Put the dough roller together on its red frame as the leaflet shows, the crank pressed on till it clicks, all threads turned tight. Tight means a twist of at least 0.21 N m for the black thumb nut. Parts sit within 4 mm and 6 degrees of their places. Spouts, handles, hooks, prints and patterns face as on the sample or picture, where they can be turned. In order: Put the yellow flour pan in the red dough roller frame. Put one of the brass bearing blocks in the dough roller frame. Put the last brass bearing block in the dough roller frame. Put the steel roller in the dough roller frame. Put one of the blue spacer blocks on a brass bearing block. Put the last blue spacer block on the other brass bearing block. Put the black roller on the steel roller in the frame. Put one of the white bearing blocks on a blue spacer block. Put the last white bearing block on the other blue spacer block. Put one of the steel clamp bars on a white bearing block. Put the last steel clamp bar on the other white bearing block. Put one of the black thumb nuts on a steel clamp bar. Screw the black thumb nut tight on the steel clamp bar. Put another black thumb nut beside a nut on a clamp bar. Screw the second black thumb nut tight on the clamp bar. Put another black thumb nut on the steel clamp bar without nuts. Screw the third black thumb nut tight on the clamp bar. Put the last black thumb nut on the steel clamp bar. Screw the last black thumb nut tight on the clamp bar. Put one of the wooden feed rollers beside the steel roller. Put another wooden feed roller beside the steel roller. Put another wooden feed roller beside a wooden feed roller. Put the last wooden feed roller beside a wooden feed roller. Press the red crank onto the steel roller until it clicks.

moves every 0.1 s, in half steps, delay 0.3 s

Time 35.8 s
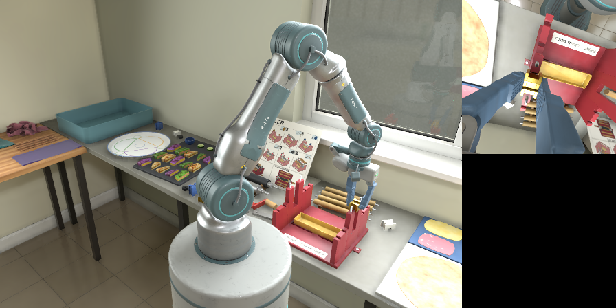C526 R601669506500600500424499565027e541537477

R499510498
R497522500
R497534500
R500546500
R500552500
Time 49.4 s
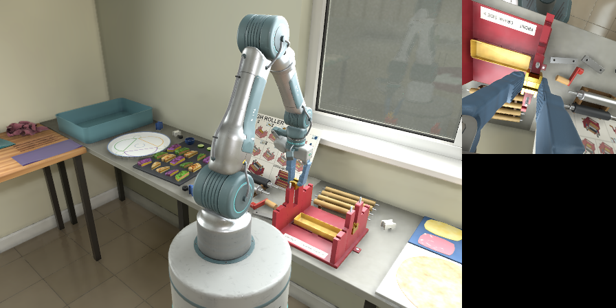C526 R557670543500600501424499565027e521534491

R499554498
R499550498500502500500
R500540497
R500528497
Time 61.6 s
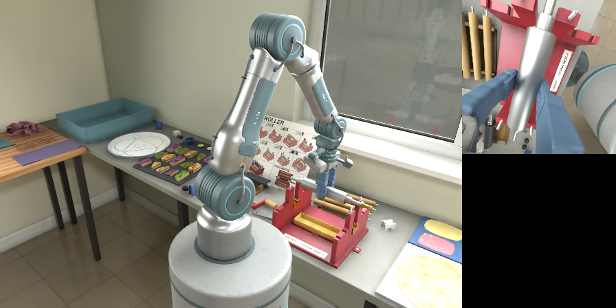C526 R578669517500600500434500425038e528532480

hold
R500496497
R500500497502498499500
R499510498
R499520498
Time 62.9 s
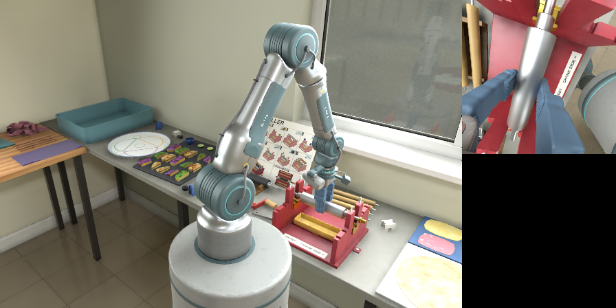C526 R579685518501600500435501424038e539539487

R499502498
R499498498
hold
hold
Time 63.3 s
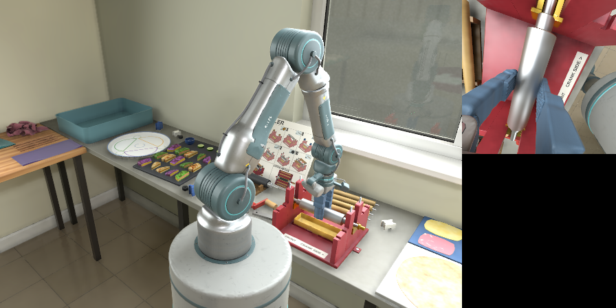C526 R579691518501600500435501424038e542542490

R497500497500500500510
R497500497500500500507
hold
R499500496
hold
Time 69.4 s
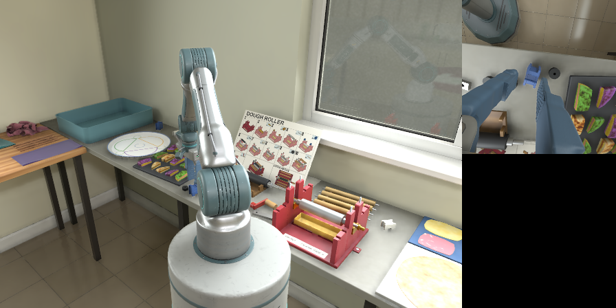C526 R457695592500600500437500578039e475560530

R500512497500502500500
R501522498
R501528498
R500530497502502501500
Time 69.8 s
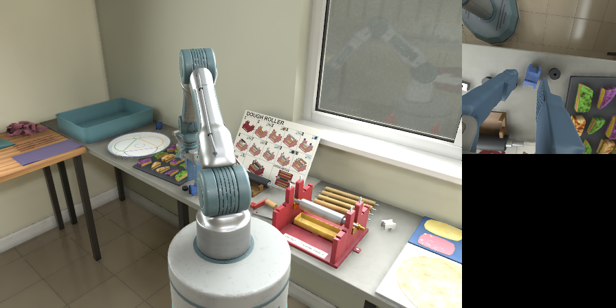C526 R457697592500600500437500578039e475560531

R500528497
R500518497
R500510497500500500478
R501504496
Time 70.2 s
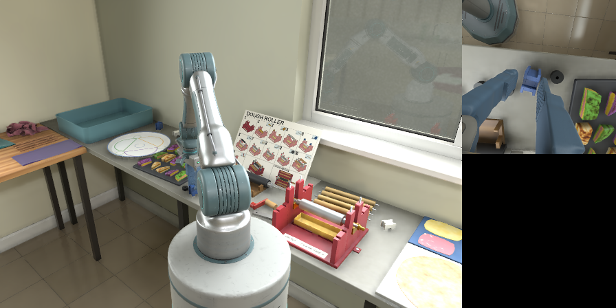C526 R457703592500600500438500579039e474564534

hold
hold
hold
hold
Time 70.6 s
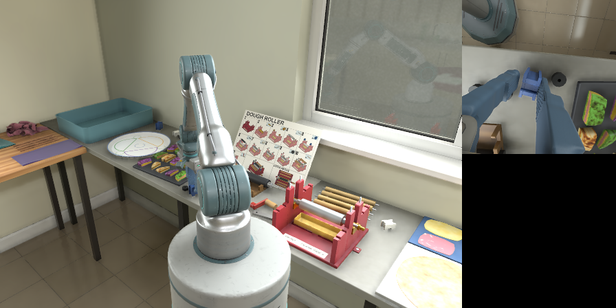C526 R457706592500600500438500579028e474566535

hold
R500488497
R501476496
R502458494
R505438494500498500500
R511418493
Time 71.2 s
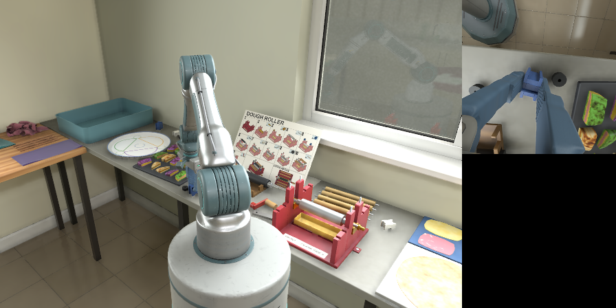C526 R457705592500600500438500579027e474566535

R518406487500498500500
R530404478498496499500
R541408471498496499500
R553418464500496500500
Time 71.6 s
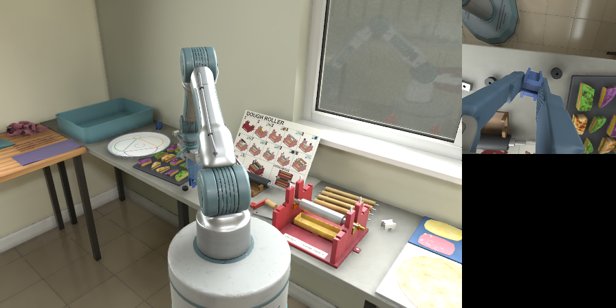C526 R459693591500600500438499578027e476557529

R564430457
R573442451498498499500
R580454450498496499500
R585466447
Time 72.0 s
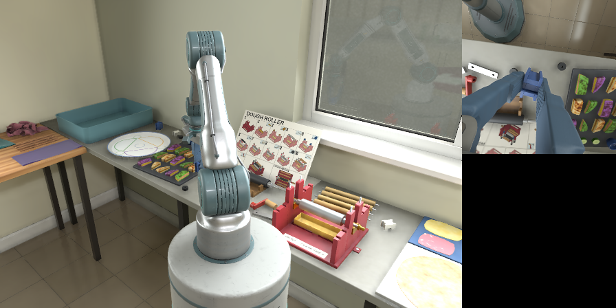C526 R468673586500600501435499576027e483545516

R587476443500496497500
R588482442
R590484441499498499500
R591486442499498499500
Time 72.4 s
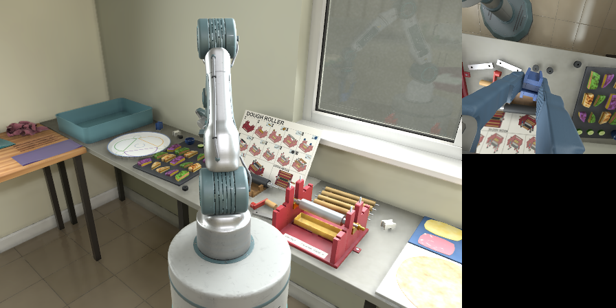C526 R485663575499600501434499575027e492536503

R589488441
R590488441500496497500
R590486441
R590486442499498499500
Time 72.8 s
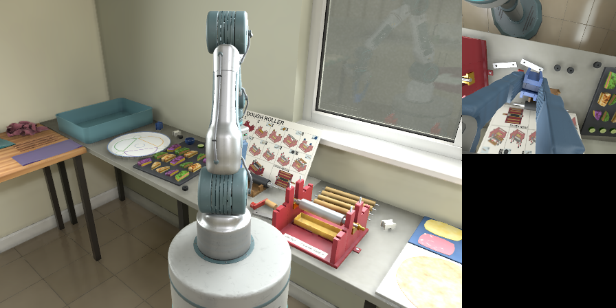C526 R505660563499600501432499574027e499531493

R591486443499498499500
R591486443499496499500
R591486443
R590488443499498496500
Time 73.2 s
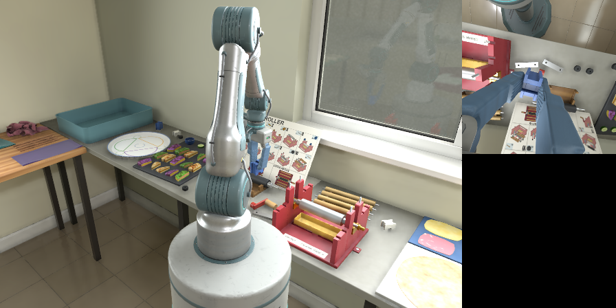C526 R524657551499600501431499572027e504528483

R590488443499496496500
R590486443
R593486443499498499500
R593486443499498499500
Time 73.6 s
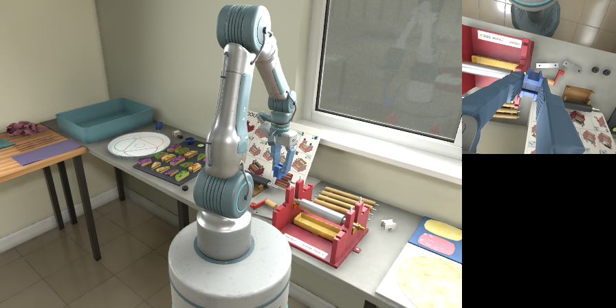C526 R544655539499600501429499571027e508527477

R591488442500496497500
R592490442
R591494442499498499500
R592500444499498499500
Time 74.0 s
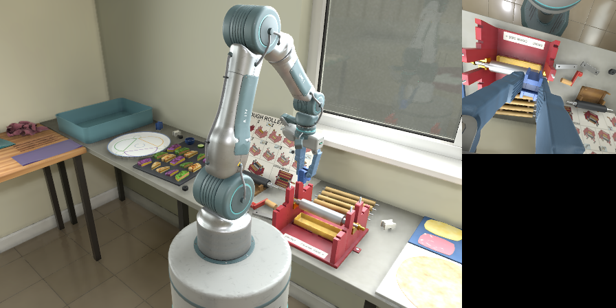C526 R564652527499600501428499569027e513527473

R590508444499496499500
R581522450
R569536457499496499500
R548542470
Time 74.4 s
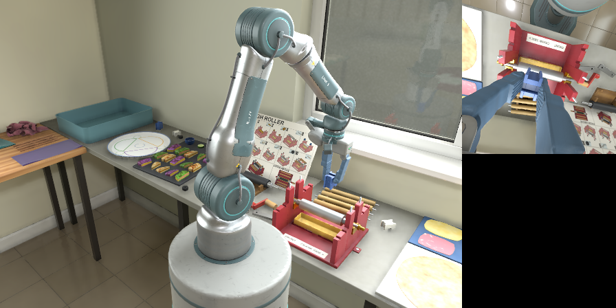C526 R584651515500600502426498568027e521528472

R531540481
R516528491
R505516496500500497500
R499508498
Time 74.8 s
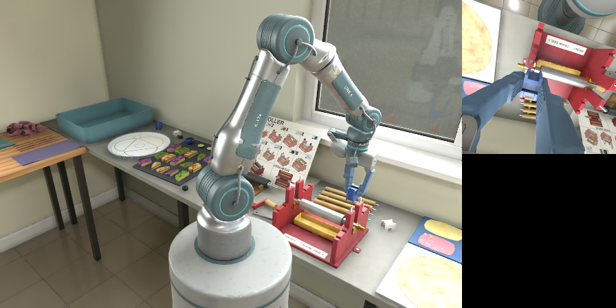C526 R598658506499600501425498566027e533532473

hold
R500500500
hold
hold
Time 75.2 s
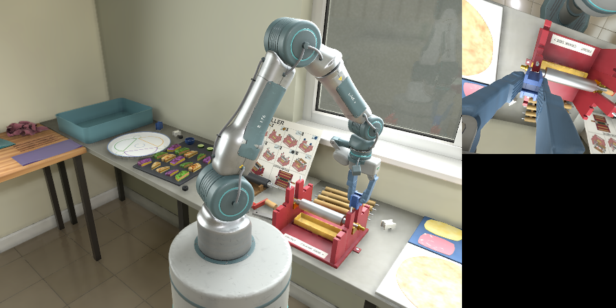C526 R600663505501600501425500566027e536534474

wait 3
R497498500
hold
R497498500
hold
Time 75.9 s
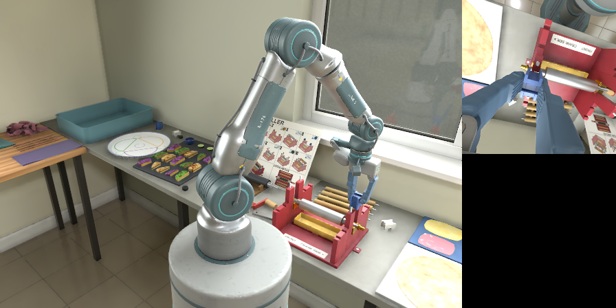C526 R601663505501600501425500566027e537534474

hold
R500496500
R501496502498498501500
R500502500
R497508500
R497512500
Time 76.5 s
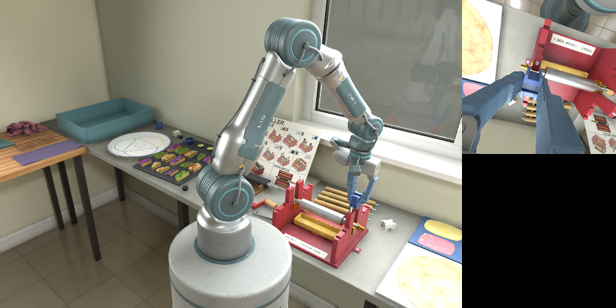C526 R601663505501600501425500566027e536534474

R499510498
R499506498
hold
hold
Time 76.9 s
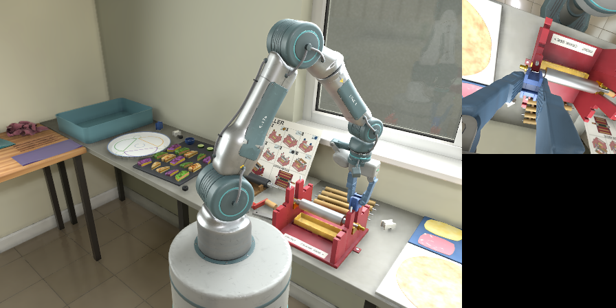C526 R601666505500600501424499565027e538535475

hold
R499504498
R500512500
R500524500
R499534498
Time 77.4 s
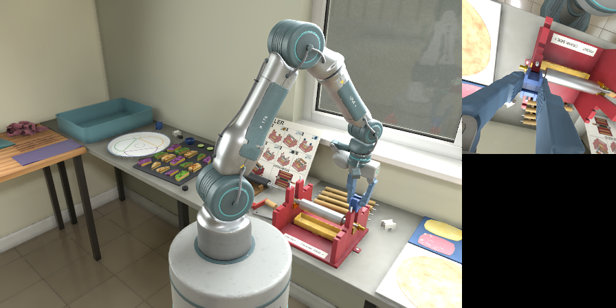C526 R601666505500600501424500565027e539535475

R499544498
R499546498
R497540500
R497530500
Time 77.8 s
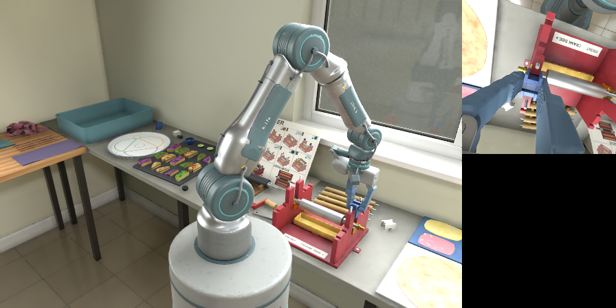C526 R601673505500600501424499565027e542538477

R499518498
R499508498499500498510
R497500500499500498507
R496500501500500500500
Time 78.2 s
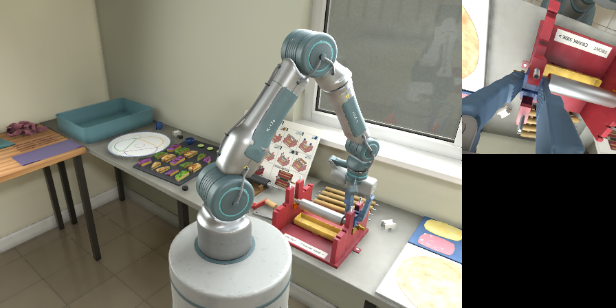C526 R601682505500600501424500565027e548541480

hold
hold
hold
hold
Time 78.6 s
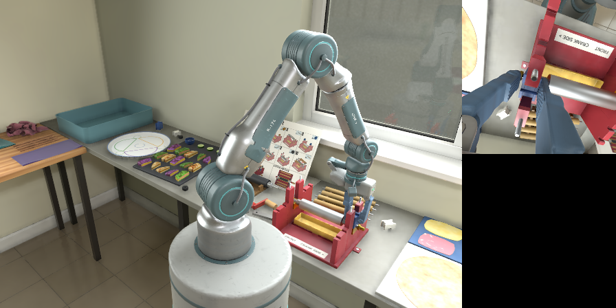C526 R601683506500600500424500565034e548542480

hold
R499490498
R499478498
R499458498
R497440500
R495424507
R491418518500498500500
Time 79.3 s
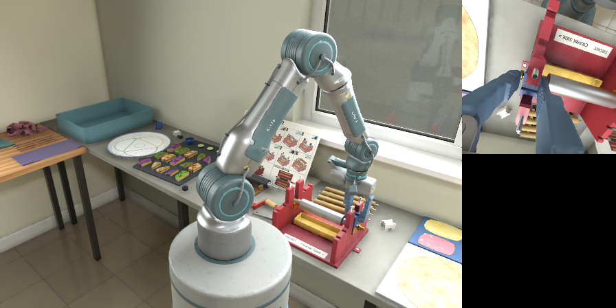C526 R601680506500600500424500565034e547541480

R487430537500496500500
R482452557500496500505
R474482576498494501500
R471504588500492500500
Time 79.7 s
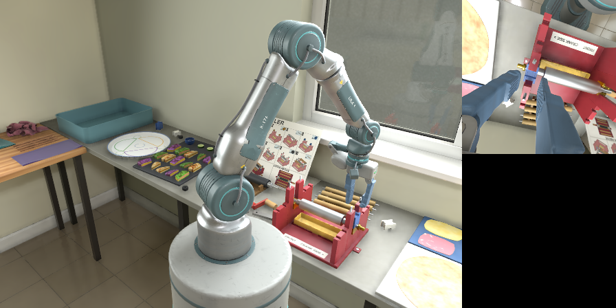C526 R600665508501600500424500565034e538535476

R468522592501490502500
R468528593501490502500
R470532594503492500500
R471532594503492500500
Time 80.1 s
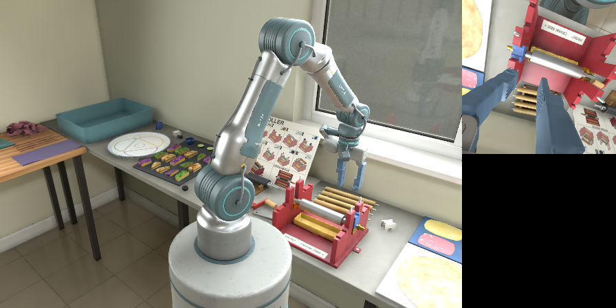C526 R595660523501600500421501561039e534535482

R470530594502490499500
R469530590502490499500
R473528581503492501500
R479522566503494501500
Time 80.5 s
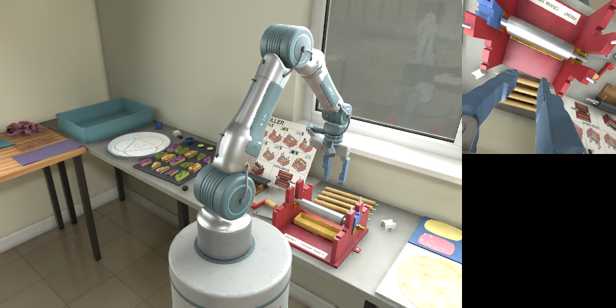C526 R588667544500600500417500556039e536540494

R486514543
R490506522
R496502509503498501500
R498500504
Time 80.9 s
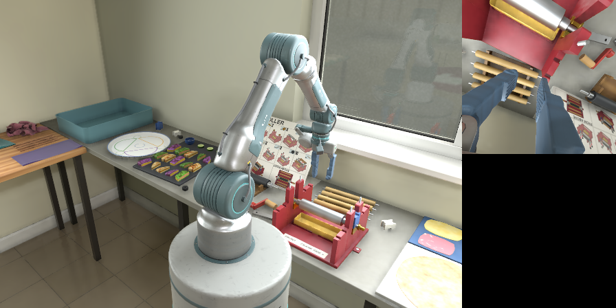C526 R583673563500600499414501550039e537547506

R498500501500500500500
hold
hold
R501496497
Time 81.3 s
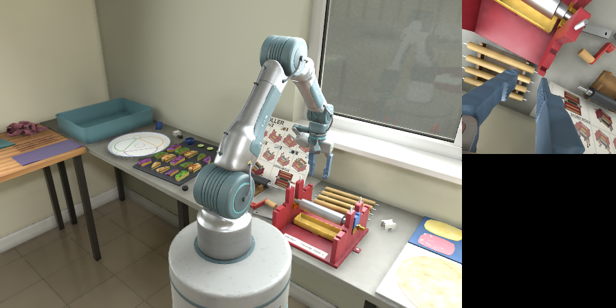C526 R581675566500600500413500549039e537548508

hold
B502501500
B507502500
B512504500
B517505500
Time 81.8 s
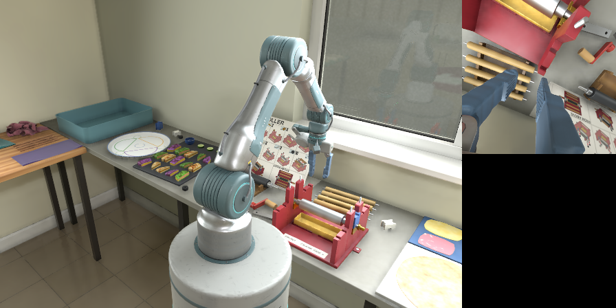C526 R581675567500600500413500549039e537549508

B521507500
B526508500
B530509500
B535511500
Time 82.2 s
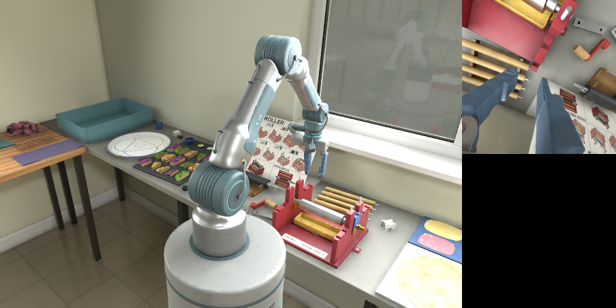C526 R576675570500600500413500549039e533549511

B539512500
B543513500
B547515500
B550516500
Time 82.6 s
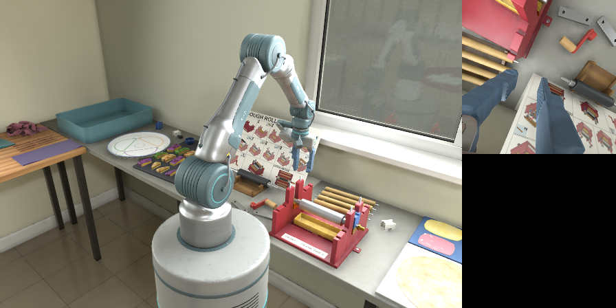C526 R565675580500600500413500550039e523549520

B553517500
B557518500
B560519500
B562519500
